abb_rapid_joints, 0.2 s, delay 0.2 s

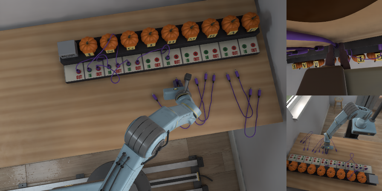R joints 37 55 -19 99 94 55 29, 544 -414 16, 74 -3 -67, 5 100 1, 11. Torso joints 531. Base. Camera 332 -216 1200, 15 -3 -99, -17 -99 0
MoveAbsJ [37.3,55.2,-19.0,99.1,93.8,55.0,28.9], vmax, fine, tool0;
g_MoveTo 11.0;
Set_torso [531.4];
Set_base [0.0,0.0,0.0];

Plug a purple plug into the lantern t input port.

MoveAbsJ [36.6,50.6,-20.0,100.0,89.4,54.2,32.6], vmax, fine, tool0;
g_MoveTo 0.2;
Set_base [0.0,0.1,0.0];
